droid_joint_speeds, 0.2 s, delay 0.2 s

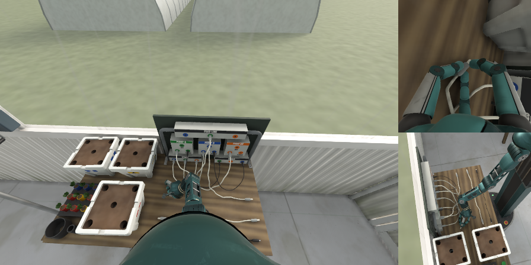R joints 0 17 44 41 -79 -20, 478 154 785, 49 58 -65, 87 -31 38, 16, tips 0 -11 154, 17 10 153, -15 9 154. Torso joints 800. Base. Camera 109 -8 1694, 67 -7 -74, -10 -100 0

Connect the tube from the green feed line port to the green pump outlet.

[0.00, -0.28, 1.18, 0.01, -0.64, 0.66, 0.99, 0.000, 0.000, 0.000, 0.000, 0.000, 0.000, 0.000, 0.000, 0.000, 0.000, 0.000, 0.000, 0.00]
